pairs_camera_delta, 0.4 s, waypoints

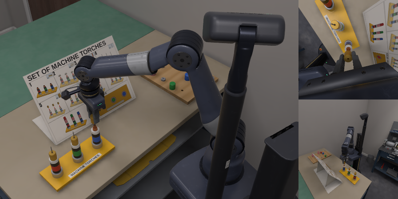R -203 65 1374, 0 74 68, -62 -53 58, 24. Base. Camera 1147, 0 -74 -67

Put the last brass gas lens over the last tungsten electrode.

position x=-1 y=+3 z=+5 grip=-24 | base forward=+0 left=+0 turn_left=+0.0
